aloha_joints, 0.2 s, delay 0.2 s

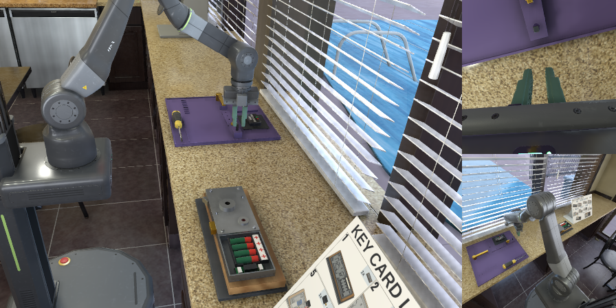R joints -8 42 79 0 59 108, 597 9 961, 0 0 -100, 99 -17 0, 18. Torso joints 481. Base. Camera 261 -1140 1544, 23 83 -51, 97 -24 5
[-0.140, 0.731, 1.386, -0.003, 1.023, 1.882, 0.16, 0.481, 0.000, 0.000, 0.000]

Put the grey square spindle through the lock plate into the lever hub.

[-0.232, 0.759, 1.346, -0.002, 1.035, 1.865, 0.16, 0.481, 0.000, 0.000, 0.000]
